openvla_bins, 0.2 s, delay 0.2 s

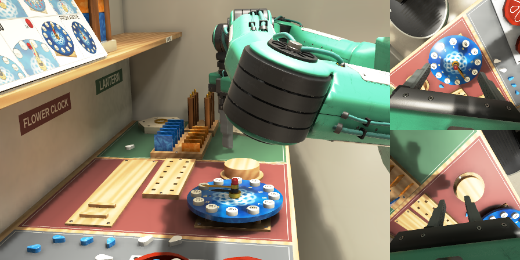R 94 -25 1209, 3 96 27, 77 15 -62, 40. L 107 13 924, 2 97 26, -81 17 -56, 100. Base. Camera 435, -3 -96 -26

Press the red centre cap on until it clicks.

done
